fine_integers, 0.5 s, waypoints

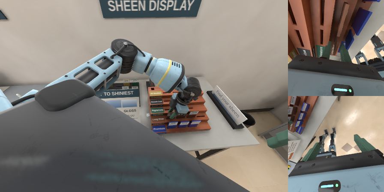R 317 -235 344, 0 0 -100, 1 -100 0, 110. L 423 79 106, -13 17 -98, -79 -62 0, 28. Base. Head 33 47. Camera 82 44 589, 57 38 -73, 55 -83 0
31713,-23517,34444,-31374,-141,-8,11000,42289,7888,10640,-27243,13267,2974,2817,0,0,0,5845,8233

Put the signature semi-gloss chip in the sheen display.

31729,-23525,34427,-31374,-141,-8,11000,42535,10229,15823,-27342,13325,2746,2817,-3,-2,1,5840,8231
